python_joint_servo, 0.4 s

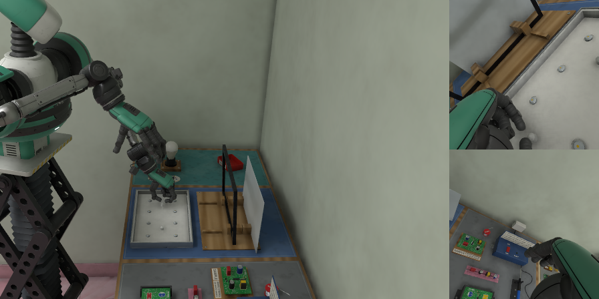R joints 108 72 -86 127 -103 82 -124, 423 -221 471, 0 0 -100, 100 0 0, 96, tips 15 -12 123, 21 106 124, 4 106 125, -13 107 122, -28 104 102. L joints 13 63 -63 109 0 -43 78, 355 258 22, 0 0 -100, -100 0 0, 3, tips 18 -34 106, 18 -60 108, 6 -43 74, -10 -40 65, -21 -40 59. Torso joints 421. Base. Camera 779 -1264 1015, -12 89 -43, 98 17 7
right.servo_j([1.891, 1.251, -1.509, 2.218, -1.806, 1.435, -2.162])
right.gripper.move(0.096)
right.move_thumb(0.015, -0.012, 0.123)
right.move_index(0.021, 0.106, 0.124)
right.move_middle(0.004, 0.106, 0.125)
right.move_ring(-0.013, 0.107, 0.122)
right.move_little(-0.028, 0.104, 0.102)
left.servo_j([0.230, 1.104, -1.099, 1.898, 0.008, -0.751, 1.360])
left.gripper.move(0.003)
left.move_thumb(0.018, -0.034, 0.106)
left.move_index(0.018, -0.060, 0.108)
left.move_middle(0.006, -0.043, 0.074)
left.move_ring(-0.010, -0.040, 0.065)
left.move_little(-0.021, -0.040, 0.059)
torso.move(0.421)
base.move(0.000, 0.000, 0.000)

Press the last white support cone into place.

left.servo_j([0.224, 1.090, -1.100, 1.888, -0.006, -0.752, 1.365])
left.gripper.move(0.000)
left.move_thumb(0.018, -0.038, 0.106)
left.move_index(0.019, -0.052, 0.108)
left.move_ring(-0.010, -0.040, 0.066)
left.move_little(-0.021, -0.039, 0.060)
